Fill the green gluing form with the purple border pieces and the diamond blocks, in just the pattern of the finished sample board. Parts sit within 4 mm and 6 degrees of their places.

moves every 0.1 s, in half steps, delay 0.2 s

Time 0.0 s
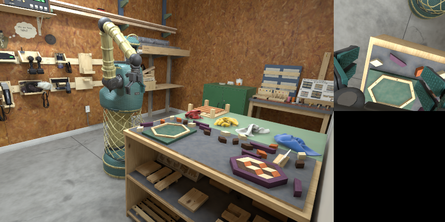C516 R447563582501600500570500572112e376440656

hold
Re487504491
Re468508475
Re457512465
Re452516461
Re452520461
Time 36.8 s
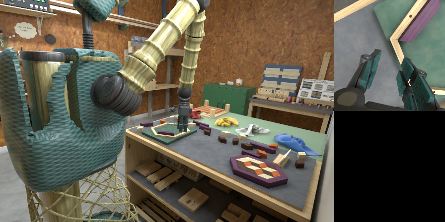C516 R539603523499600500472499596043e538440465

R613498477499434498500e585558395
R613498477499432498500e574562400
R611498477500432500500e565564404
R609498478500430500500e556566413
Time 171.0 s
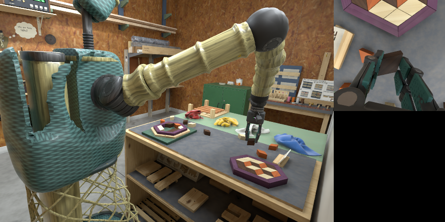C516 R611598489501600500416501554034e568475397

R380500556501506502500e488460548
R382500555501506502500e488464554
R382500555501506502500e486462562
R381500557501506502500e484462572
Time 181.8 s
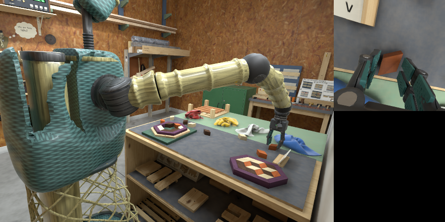C516 R668616506499600500431499573046e584506437

R498498501499500498482
hold
hold
hold
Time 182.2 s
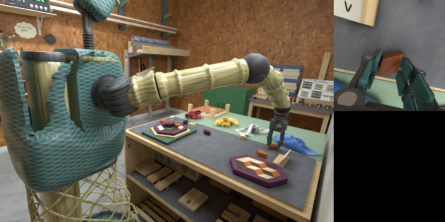C516 R667616506500600500431500573034e584505437

R498494501
R498476501500500500493e499494489
R498454501500500500504
R499440498
R499440498
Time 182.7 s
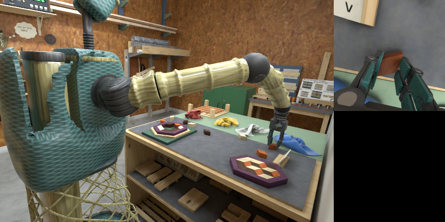C516 R667613506500600500431500573034e584503435

R498462501
hold
R500500500
hold
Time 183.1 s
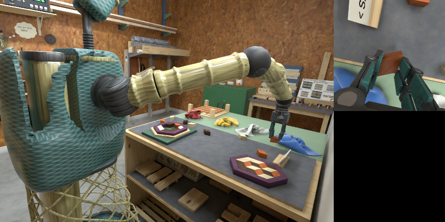C516 R667603506500600500431500573034e582499434

hold
hold
hold
hold
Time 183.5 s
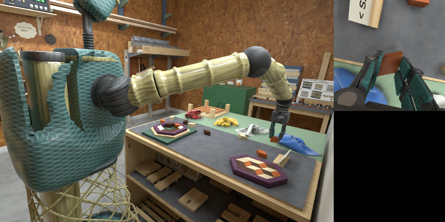C516 R667603506500600500431500573034e583499434

hold
R490486503
R478476506500502500500
R449474514500506500500
R417478520500510500500e483450475
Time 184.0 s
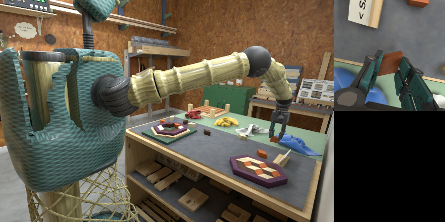C516 R666602506500600500431500573034e582497433

R391486528500514500500e480446472
R378492532498516501500e476444483
R373498532498520501500e476444496
R372498533499522503500e473444504
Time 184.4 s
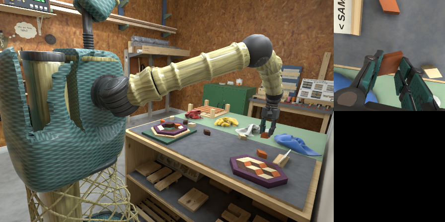C516 R648598511501600501438500578034e577485428

R372498533499522503500e473446513
R373498532498524501500e470446521
R372500533500526500500e469444528
R372500533501526502500e466446536
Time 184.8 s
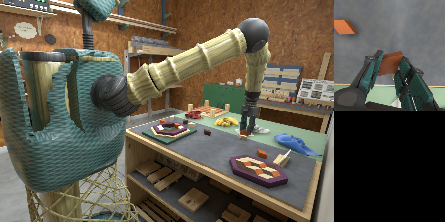C516 R620598518501600500451500587034e571473431

R372498535501526502500e463446547
R374500534498526501500e459448553
R374500534498526501500e455448559
R372500533501526502500e451450564
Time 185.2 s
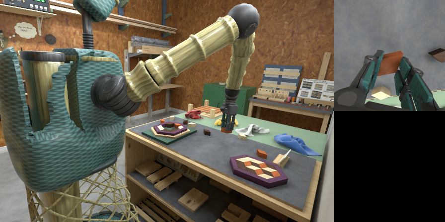C516 R590598527501600500472500596034e563460440

R374498534501526502500e446450568
R374500534500526500500e440454573
R374500534500526500500e435458578
R372500533501524502500e431460578
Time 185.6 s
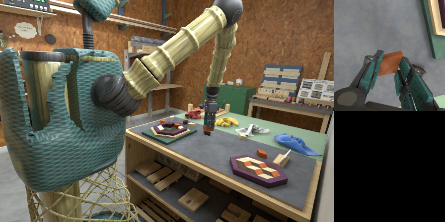C516 R562598534501600500491500600034e550449456

R372500533501522502500e426464580
R372500535500522500500e421468580
R372500535498520501500e417472578
R374500534499518503500e416478574
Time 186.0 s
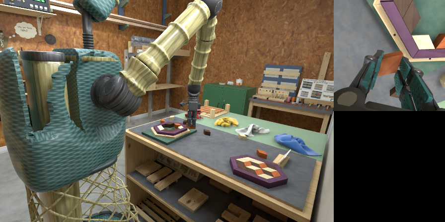C516 R535598541501600500509500600034e533440474

R386504531501514502500e420484565
R402508527501512502500e432490557
R432514520501508502500e456500543
R460516513e477506531
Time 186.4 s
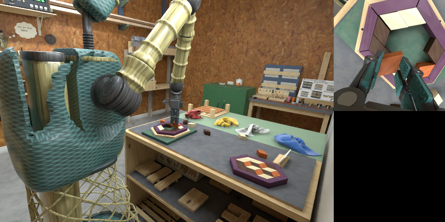C516 R513599547501600499519500598034e515436489

R483510506e494506514
Re502502504
hold
hold
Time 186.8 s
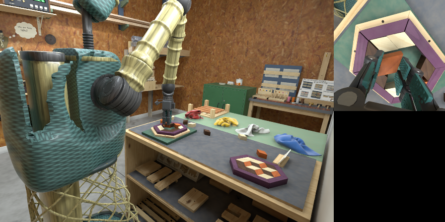C516 R505601549500600500522500598034e512437493

hold
R500500500
R502500499
R504502498
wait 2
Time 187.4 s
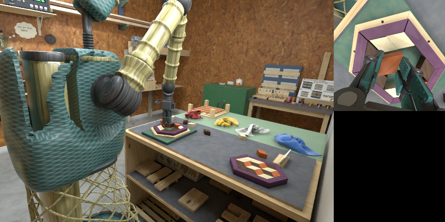C516 R505601549500600500522500598034e512437493

hold
R499502498500502500500
R500506496
R501514497
R500520500
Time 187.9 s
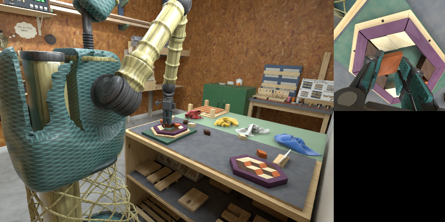C516 R506602548500600500523500597034e512437494

R498524501
R497522499
R497516493
R495510489
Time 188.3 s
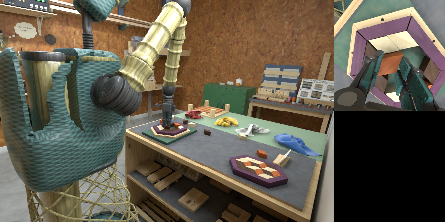C516 R506607548500600500522500597034e511440498

R496504491
R498502496
hold
R500502500
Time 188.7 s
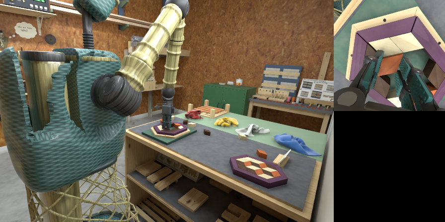C516 R505608547500600500522500597034e509440499

hold
R500500500500500500516
hold
hold
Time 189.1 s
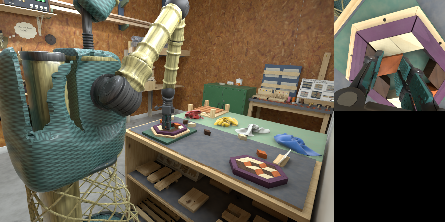C516 R505608547500600500522500597034e510440499

hold
R501498502
R498488501e506496486
R498478501
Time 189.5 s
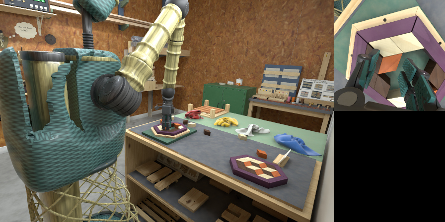C516 R505608547500600500522500597050e510440499

R500484500
R500494500
hold
hold
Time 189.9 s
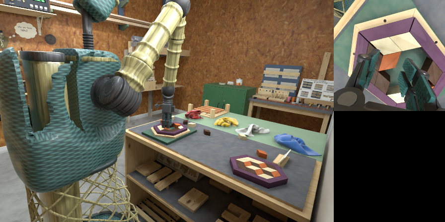C516 R505605547500600500522500597050e511438496

R507494505500502500504
R517490516
R540492536
R560494555500502500500e551528495
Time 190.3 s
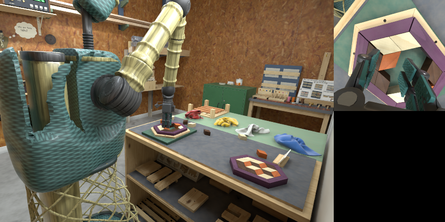C516 R506604548500600500523500597053e512439495

R579498573500504500500e564538498
R590498581500506500500e563546505
R592498584500506500500e556550511
R593500586502506499500e550552516
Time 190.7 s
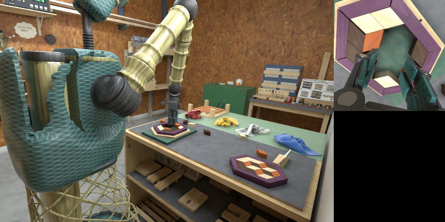C516 R521604561500600500525500597054e525447495

R593500586502506499500e545554520
R592502584e540556523
R583506575502504499500e533556526
R569512564e526552525
